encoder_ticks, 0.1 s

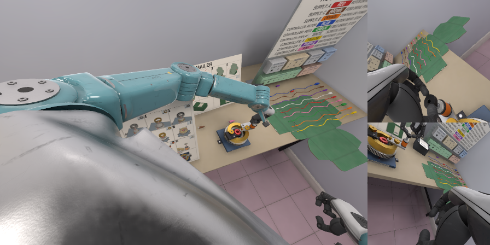R joints 8 84 -44 131 23 -41 60, 340 -329 162, 0 0 -100, 98 20 0, 16, tips 16 25 107, 17 69 107, 6 43 74. L joints 72 4 -92 58 51 -45 37, 575 -36 151, 0 1 -100, -87 50 1, 10, tips 17 -30 106, 18 -65 107, 6 -44 65. Torso joints 432. Base. Head 39 58. Camera 86 43 674, 41 33 -85, 63 -78 0
2136,3008,1552,3535,2314,1580,2732,16,16,25,107,17,69,107,6,43,74,2862,2096,1003,2706,2631,1541,2472,10,17,-30,106,18,-65,107,6,-44,65,432,0,0,2048,2492,2711

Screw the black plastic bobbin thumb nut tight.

2135,3008,1552,3535,2314,1580,2732,16,16,25,107,18,69,107,6,43,74,2840,2038,1021,2699,2448,1363,2829,14,17,-27,107,17,-68,107,6,-44,65,432,0,0,2048,2492,2711
